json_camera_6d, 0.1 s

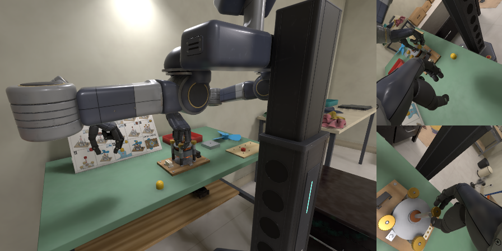R -32 81 761, -9 95 29, 68 27 -68, 25, tips 15 27 125, 24 66 125, 6 66 125, -10 41 64, -22 39 59. L -282 85 618, 1 97 26, -96 9 -27, 40, tips 15 -19 124, 24 -74 125, 7 -74 125, -10 -40 66, -22 -39 59. Base. Camera 388, -2 -97 -26
{"right": {"position": [-0.032, 0.081, 0.761], "rotation": [0.726, -0.136, 0.674, 0.682, 0.269, -0.680], "gripper": 0.025, "thumb": [0.015, 0.027, 0.125], "index": [0.024, 0.066, 0.125], "middle": [0.006, 0.066, 0.125], "ring": [-0.010, 0.041, 0.064], "little": [-0.022, 0.039, 0.059]}, "left": {"position": [-0.282, 0.085, 0.618], "rotation": [0.283, 0.247, -0.927, -0.959, 0.087, -0.269], "gripper": 0.040, "thumb": [0.015, -0.019, 0.124], "index": [0.024, -0.074, 0.125], "middle": [0.007, -0.074, 0.125], "ring": [-0.010, -0.040, 0.066], "little": [-0.022, -0.039, 0.059]}, "base": [0.000, 0.000, 0.000]}

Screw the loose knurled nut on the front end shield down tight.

{"right": {"position": [-0.031, 0.081, 0.762], "rotation": [0.726, -0.138, 0.673, 0.682, 0.272, -0.680], "gripper": 0.024, "thumb": [0.015, 0.027, 0.125], "index": [0.024, 0.065, 0.125], "middle": [0.006, 0.066, 0.125], "ring": [-0.010, 0.041, 0.066], "little": [-0.021, 0.039, 0.059]}, "left": {"position": [-0.281, 0.084, 0.618], "rotation": [0.283, 0.247, -0.927, -0.959, 0.087, -0.269], "gripper": 0.040, "thumb": [0.015, -0.019, 0.124], "index": [0.024, -0.075, 0.125], "middle": [0.007, -0.075, 0.125], "ring": [-0.010, -0.040, 0.066], "little": [-0.022, -0.039, 0.059]}, "base": [0.000, 0.000, 0.000]}
